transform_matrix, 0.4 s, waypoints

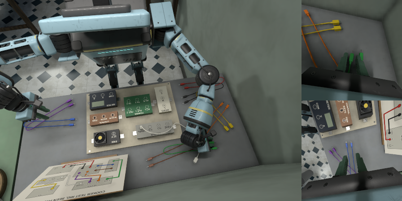R 400 -358 224, 0 18 -98, 100 0 1, 25. L 626 440 27, 6 72 -69, 100 -9 0, 25. Base. Camera 719 82 932, -40 7 -91, 16 99 0
right matrix: -0.004 1.000 0.005 0.400 0.984 0.003 0.175 -0.358 0.175 0.005 -0.984 0.224; gripper: 0.025
left matrix: 0.062 0.996 0.065 0.626 0.692 -0.090 0.717 0.440 0.720 0.000 -0.694 0.027; gripper: 0.025
base: 0.000 0.000 0.000

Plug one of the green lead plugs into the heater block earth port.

left matrix: 0.062 0.996 0.064 0.626 0.692 -0.089 0.716 0.440 0.719 0.000 -0.695 0.011
